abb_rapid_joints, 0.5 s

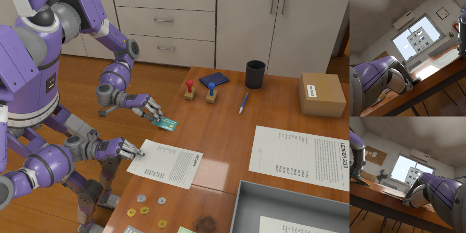R joints 42 47 -83 120 -81 -75 119, 391 -89 757, 80 22 -55, 58 -10 81, 0, tips 15 39 125, 17 52 126, 6 43 71, -10 40 63. L joints 44 43 -82 129 -66 -83 91, 387 82 769, 72 -1 -70, -70 0 -72, 2, tips 16 -38 124, 24 -54 125, 6 -55 125, -10 -43 56. Torso joints 347. Camera 751 -635 1465, -29 70 -65, 95 32 -7
T_ROB_R: MoveAbsJ [42.1,47.2,-82.8,120.1,-81.2,-75.1,118.9], vmax, fine, tool0;
T_ROB_R: g_MoveTo 0.0;
T_ROB_R: Set_thumb [15.4,39.5,125.1];
T_ROB_R: Set_index [16.8,52.2,125.9];
T_ROB_R: Set_middle [6.2,43.4,70.5];
T_ROB_R: Set_ring [-10.0,40.2,63.0];
T_ROB_L: MoveAbsJ [43.7,42.6,-82.4,129.3,-66.1,-83.2,91.3], vmax, fine, tool0;
T_ROB_L: g_MoveTo 2.1;
T_ROB_L: Set_thumb [15.7,-37.6,124.0];
T_ROB_L: Set_index [23.6,-54.1,124.7];
T_ROB_L: Set_middle [5.9,-55.2,124.7];
T_ROB_L: Set_ring [-9.9,-42.8,55.6];
Set_torso [346.7];

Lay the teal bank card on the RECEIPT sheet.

T_ROB_R: MoveAbsJ [41.4,47.4,-83.2,120.7,-81.9,-75.7,118.6], vmax, fine, tool0;
T_ROB_R: Set_thumb [15.6,47.6,122.6];
T_ROB_R: Set_index [17.9,45.4,123.9];
T_ROB_R: Set_middle [6.2,43.4,68.3];
T_ROB_R: Set_ring [-10.0,41.3,59.8];
T_ROB_L: MoveAbsJ [63.7,51.5,-74.5,140.1,-22.4,-68.7,75.9], vmax, fine, tool0;
T_ROB_L: g_MoveTo 0.0;
T_ROB_L: Set_thumb [14.8,-46.0,121.6];
T_ROB_L: Set_index [22.4,-49.4,123.5];
T_ROB_L: Set_middle [5.4,-48.3,122.2];
T_ROB_L: Set_ring [-9.8,-42.0,56.2];
Set_torso [348.0];
